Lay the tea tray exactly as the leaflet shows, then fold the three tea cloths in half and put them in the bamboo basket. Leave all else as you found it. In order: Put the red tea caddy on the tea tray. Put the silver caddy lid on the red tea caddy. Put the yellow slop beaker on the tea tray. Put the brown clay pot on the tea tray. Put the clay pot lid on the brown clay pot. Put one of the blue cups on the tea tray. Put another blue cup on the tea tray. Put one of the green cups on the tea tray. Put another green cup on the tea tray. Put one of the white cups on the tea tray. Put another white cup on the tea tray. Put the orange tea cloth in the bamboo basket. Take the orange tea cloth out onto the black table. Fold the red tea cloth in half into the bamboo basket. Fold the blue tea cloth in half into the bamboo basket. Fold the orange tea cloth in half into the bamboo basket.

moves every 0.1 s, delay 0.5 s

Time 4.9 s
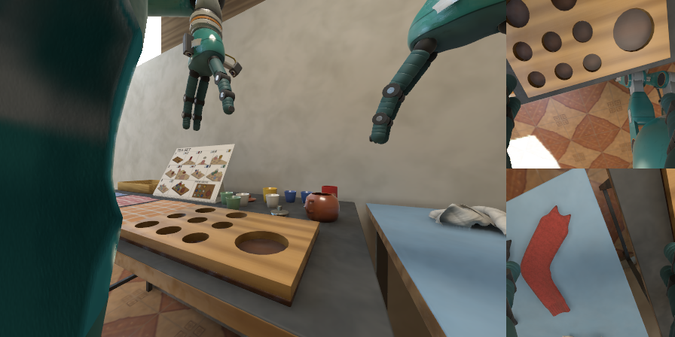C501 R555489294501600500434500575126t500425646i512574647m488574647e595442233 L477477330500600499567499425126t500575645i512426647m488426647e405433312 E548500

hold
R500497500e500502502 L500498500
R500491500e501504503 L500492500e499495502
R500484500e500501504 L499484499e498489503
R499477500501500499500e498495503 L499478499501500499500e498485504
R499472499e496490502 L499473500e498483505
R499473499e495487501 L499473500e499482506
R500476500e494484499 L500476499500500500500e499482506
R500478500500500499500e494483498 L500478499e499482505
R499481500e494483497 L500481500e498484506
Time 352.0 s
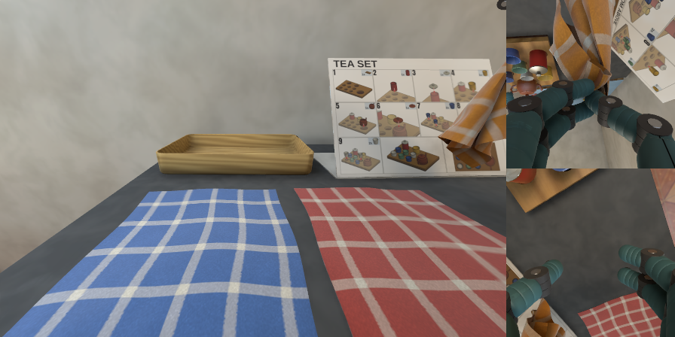C522 R640487284500600500459500409051t500466645i512533647m488533647e629429210 L601472325572566520491480598000t500503644i512495646m488497645e493450282 E500523

L501509494
L501511493
L501512493
L502513491
L502515489
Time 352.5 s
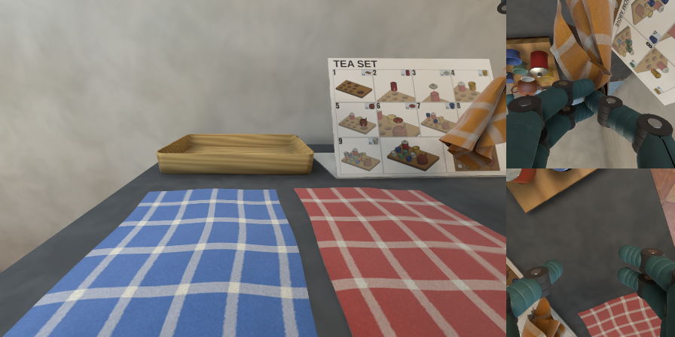C522 R640487284500600500459500409051t500466645i512533647m488533647e629429210 L601474324572567520491481598000t500503644i512495646m488497645e492452283 E500523

L502517488499500500500
L501517487
L501516486498501501500
L501516487497501502500
L501516486497501503500
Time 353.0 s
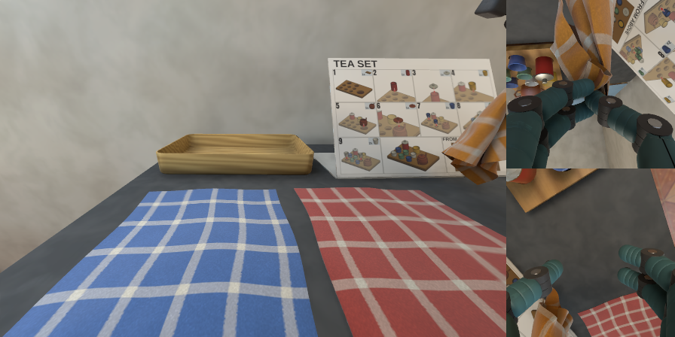C522 R640487284500600500459500409051t500466645i512533647m488533647e629429210 L602481319572567520491481598000t500503644i512495646m488497645e490457285 E500523

L500516485497501503500
L500516485497501503500
L501515485497501502500
L501515485496501502500
L500516485496501503500
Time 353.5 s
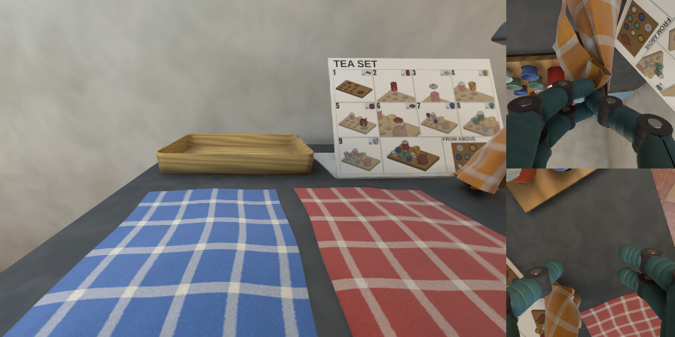C522 R640487284500600500459500409051t500466645i512533647m488533647e629429210 L603491312570569516493484598000t500503644i512495646m488497645e489462286 E500523

L500516485497501503500
L500515485497501502500
L500515485497501502500
L501515485497501503500
L501515485497501503500
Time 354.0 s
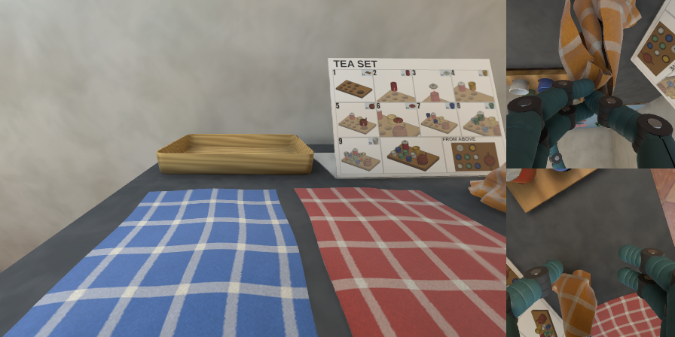C522 R640487284500600500459500409051t500466645i512533647m488533647e629429210 L603499303567574511495490599000t500504644i512495645m488497645e490465285 E500523

L500515485498501503500
L500516485498501503500
L500516485498501503500
L501515485498501504500
L501515485498500504500
